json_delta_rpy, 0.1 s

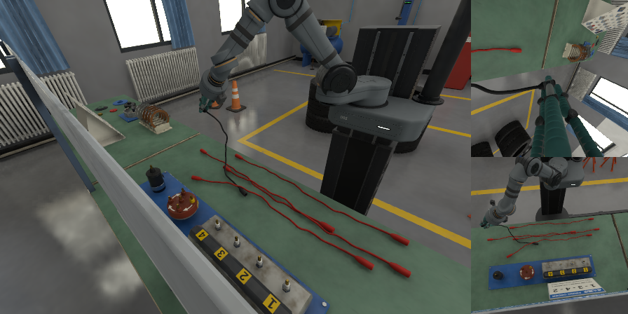R 419 -536 263, -8 -68 -73, 82 -46 34, 20. Base. Camera 938 231 619, -55 -61 -57, -71 70 -7

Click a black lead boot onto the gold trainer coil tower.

{"arm": {"position": {"x": 1.8, "y": 14.7, "z": 16.8}, "grip": 0.00}}
